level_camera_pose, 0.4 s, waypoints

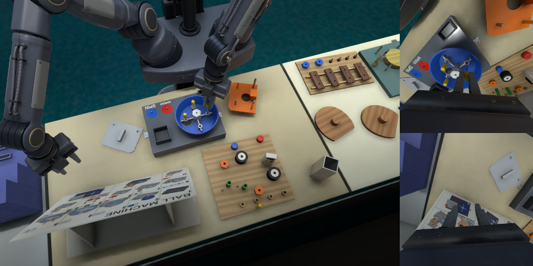R -393 730 227, 0 100 0, 71 0 71, 41. L 26 777 464, -12 97 -22, 89 0 -46, 10. Base. Camera 913, 0 91 41, 100 0 0
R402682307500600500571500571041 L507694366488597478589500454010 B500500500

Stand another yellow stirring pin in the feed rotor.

L506696366488597478589500454000
